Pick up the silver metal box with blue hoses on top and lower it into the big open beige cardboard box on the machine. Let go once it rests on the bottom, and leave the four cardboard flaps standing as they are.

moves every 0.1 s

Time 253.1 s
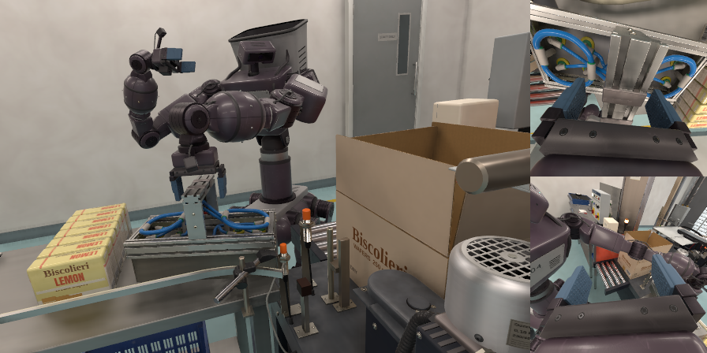C517 R434476541597508479483465408094e363544590 L459562420500600500400500503094e512520489

L500515500
L499510500
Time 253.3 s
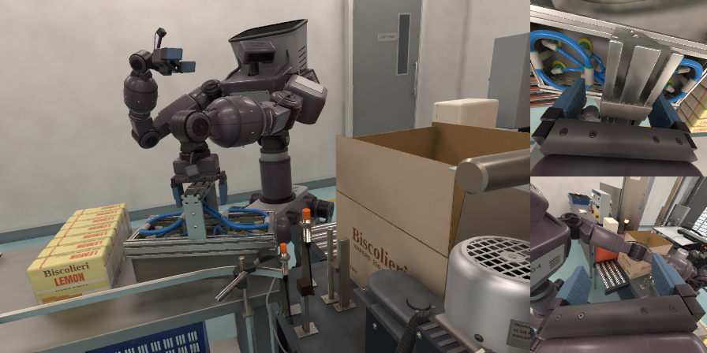C517 R434476541597508479483465408094e363544590 L459565420500600500400500503094e511521489

L500507500
L500505500
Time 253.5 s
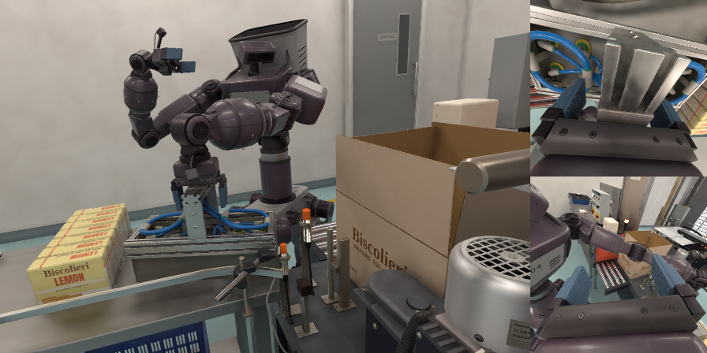C517 R434476541597508479483465408094e363544590 L459567420500600500400500503094e511522489

hold
hold
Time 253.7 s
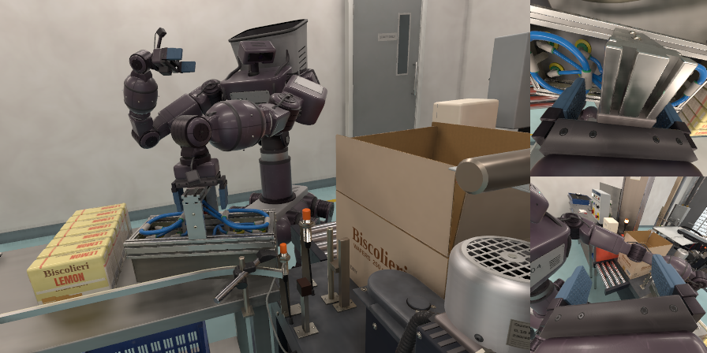C517 R434476541597508479483465408094e363544590 L459568420500600500400500503094e511522489

hold
L500500500500500500460
L500500500500500500460
L500500500500500500460
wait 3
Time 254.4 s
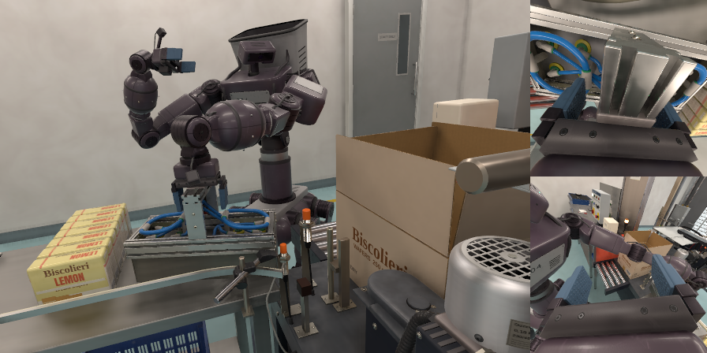C517 R434476541597508479483465408094e363544590 L459568420500600500400500503094e511522489

hold
L500500500500500500460
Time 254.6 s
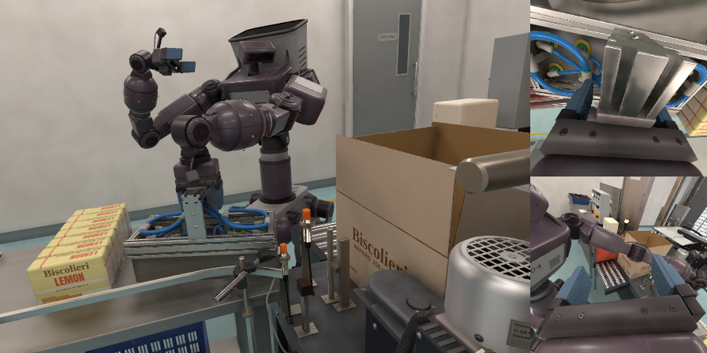C517 R434476541597508479483465408094e363544590 L459568420500600500400500503066e511522489

L500500500500500500460
L500500500500500500460
